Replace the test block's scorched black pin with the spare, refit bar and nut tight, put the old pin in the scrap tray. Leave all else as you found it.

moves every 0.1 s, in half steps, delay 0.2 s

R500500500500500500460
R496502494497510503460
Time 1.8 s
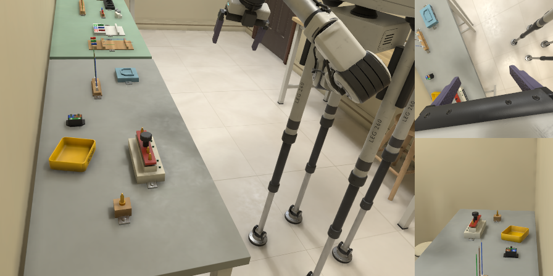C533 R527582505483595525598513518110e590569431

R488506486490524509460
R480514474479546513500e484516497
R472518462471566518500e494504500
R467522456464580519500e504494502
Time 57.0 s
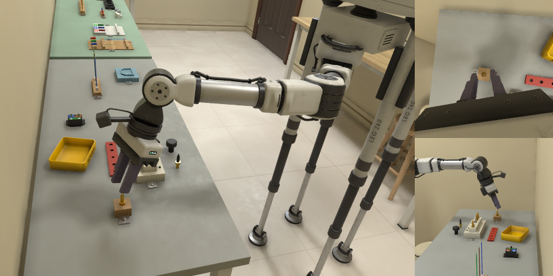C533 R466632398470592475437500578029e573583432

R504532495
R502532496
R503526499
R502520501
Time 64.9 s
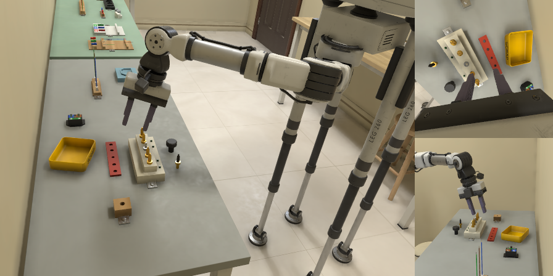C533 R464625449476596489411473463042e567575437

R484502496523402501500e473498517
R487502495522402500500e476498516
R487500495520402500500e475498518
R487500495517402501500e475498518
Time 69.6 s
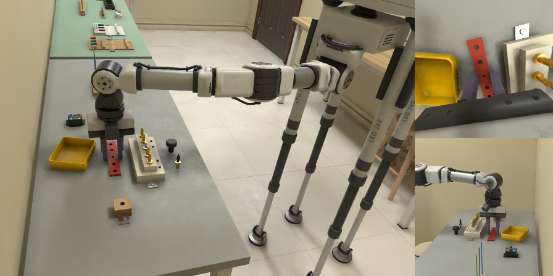C533 R451645445500600500595500532027e541586455

R522412499
R539430499
R562462498
R578488496e581466443
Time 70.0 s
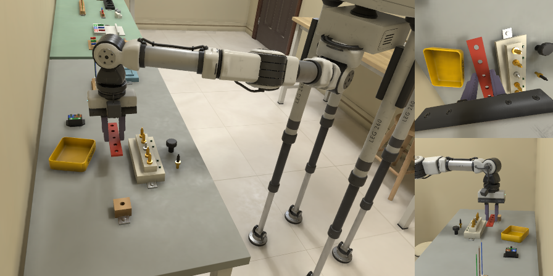C533 R456627445500600500595500532027e546576452

R575504497e577474450
R562512498e561486463
R535518500
R513518499
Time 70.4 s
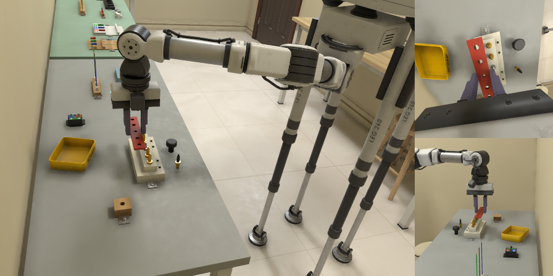C533 R471627444500600500595500532027e562570442

R502512501
R500506500
hold
hold
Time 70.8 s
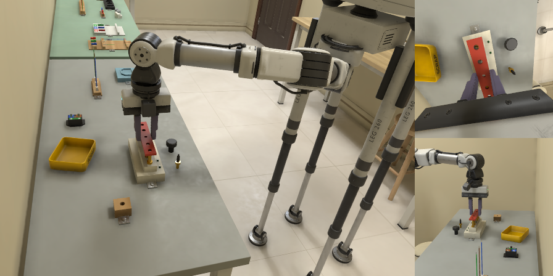C533 R473630444500600500595500532027e564571440

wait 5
R502502501
R502506501
R502510501
R500512500
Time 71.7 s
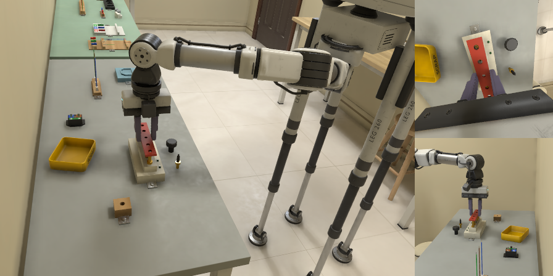C533 R473630444500600500595500532027e564571440

R500510500
R499510502
R500512500
R500512500
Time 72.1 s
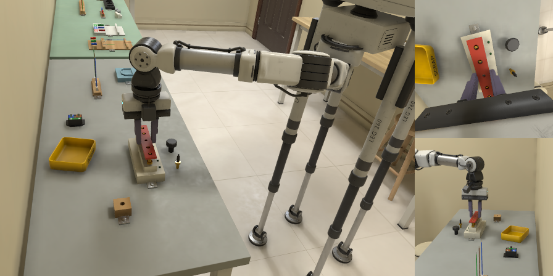C533 R473633444500600500595500532027e564573440

R500510500
R500510500
R500510500
R500510500
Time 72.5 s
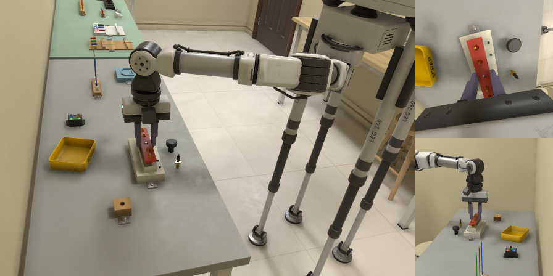C533 R473635444500600500595500532027e564574439

R500508500
hold
hold
R500502500500498500515
hold
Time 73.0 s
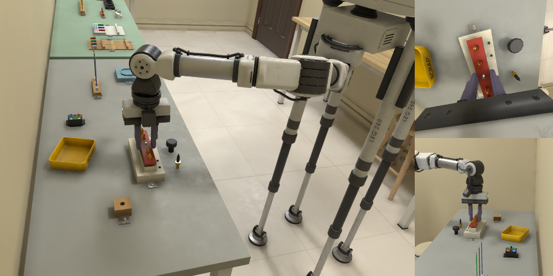C533 R473636444500600500595500532027e564575439

hold
hold
hold
hold
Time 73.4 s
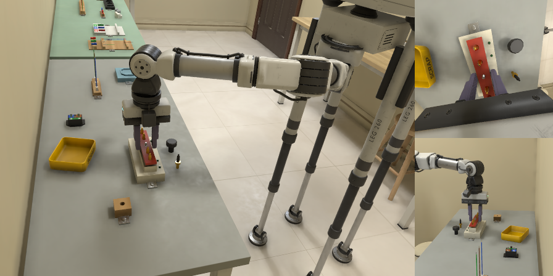C533 R473637444500600500595500532042e564575439

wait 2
R500480500
R503460503500500500503e504476506
R521448522500490500500
R541450541500480500500e537476490
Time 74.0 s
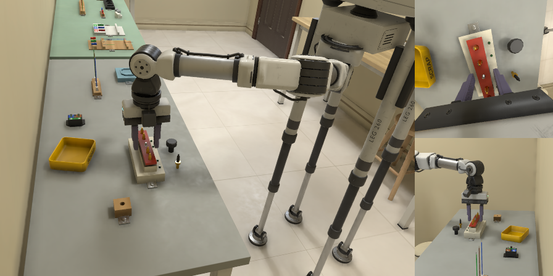C533 R473634444500600500595500533042e564572440

R558470559500472500500e549500475
R563500566500468500500e547514472
R550528551500474500500
R531546530501484498500
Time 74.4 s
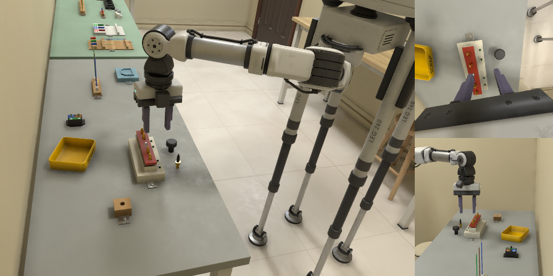C533 R484626456500600500587501550045e574570436

R513544514
R504530506
R502514501
hold
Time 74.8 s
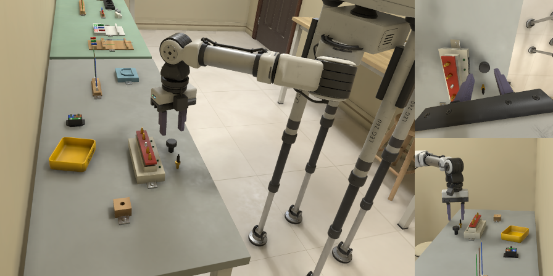C533 R489635460500600500583500556045e576574434

hold
hold
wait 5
R500514500500500500497
R500526500
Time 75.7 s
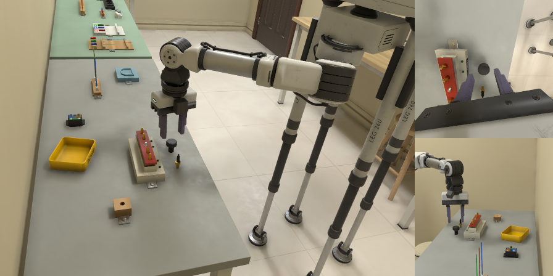C533 R489635460500600500583500556045e576574433

R500532500
R500530500
R499524502
R499518502e500500500
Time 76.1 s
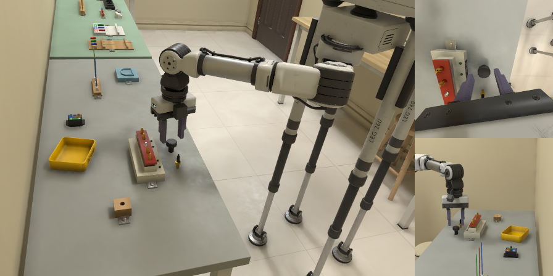C533 R489641460500600500583500556042e575577433

R500510500e503500499
Re503500499
hold
R500500500500500500460
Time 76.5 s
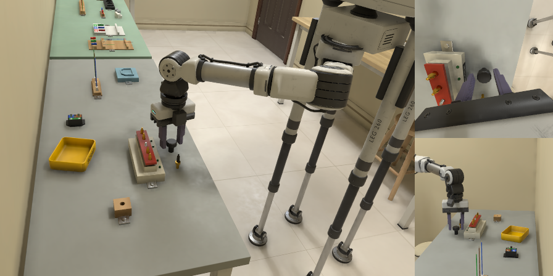C533 R489644460500600500583500556042e575578433

R500500500500500500460
R500500500500500500460
R500500500500500500466
hold
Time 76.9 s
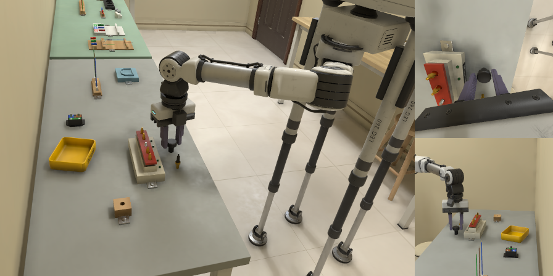C533 R489644460500600500583500556028e575578433

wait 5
R500478500
R499452497500498500500
R493420491500494500500
R484402482500488500500e495454517
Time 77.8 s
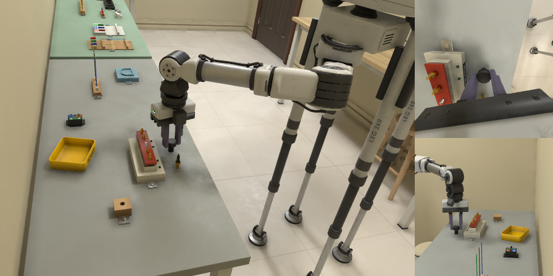C533 R489641460500600500583500556028e575576433

R465418466500474500500e479460524
R448450448500460500500e464482524
R444480442500458500500e457500521
R450496449498464499500e459506520
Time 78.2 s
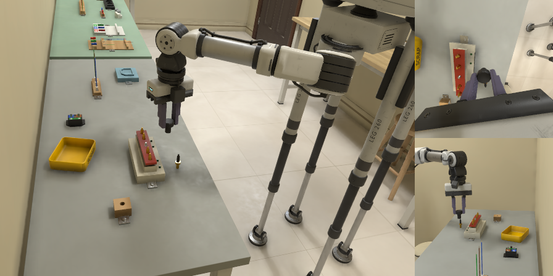C533 R482622453500600501571499571028e571569437

R465500464497474501500
R479502478497484501500
R489502489499492502500
hold
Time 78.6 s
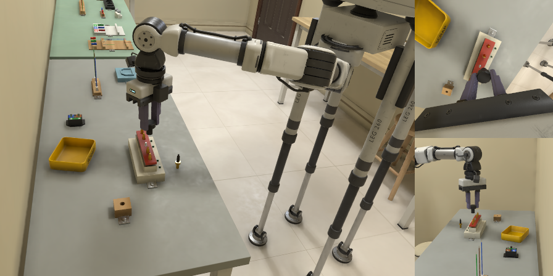C533 R474621444500600500555500584028e564570441

R499500497
hold
R500500500
hold
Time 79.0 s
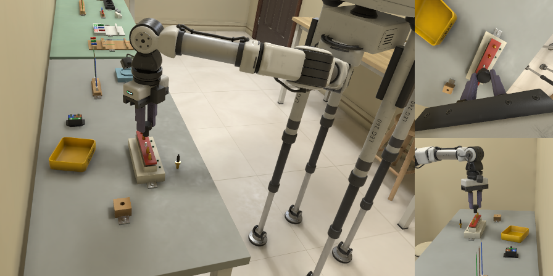C533 R473621444499600500554500584028e564570441

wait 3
R502512501500488500500
R502524501500480500500
R502526501500480500500
R502522501500484500500
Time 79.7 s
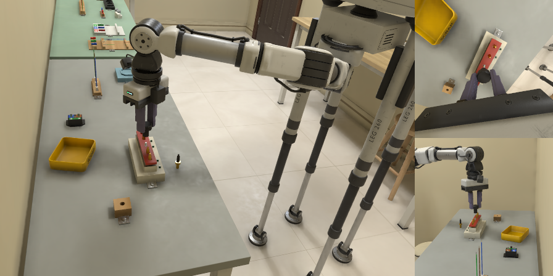C533 R473624444499600500547500588028e564571440

R502518501
R500516500500498500500
R500516500
R500520500
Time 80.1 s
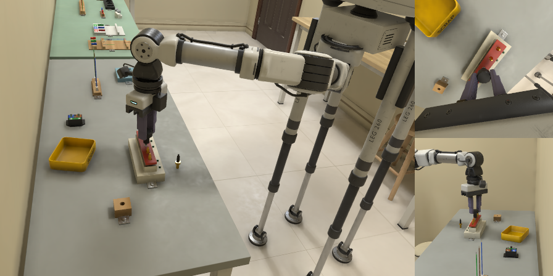C533 R474627444499600500541500591028e565573439

hold
hold
R500510500
R498500499e498492506
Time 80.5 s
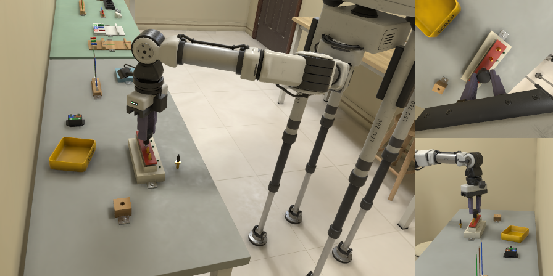C533 R474627444499600500540501591028e565573439

R498496499501500498500
R500492500
hold
hold
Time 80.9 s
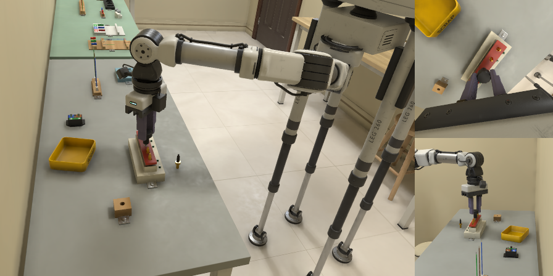C533 R473626444500600500540500591028e564572440

R498500499
hold
hold
hold
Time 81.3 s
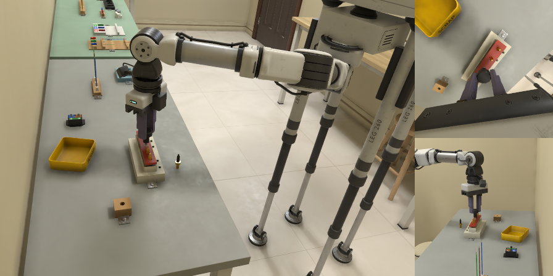C533 R473626444500600500540500591028e564572440

hold
R499502502
R499506502
R500508500
R500510500
R500510500
R500510500
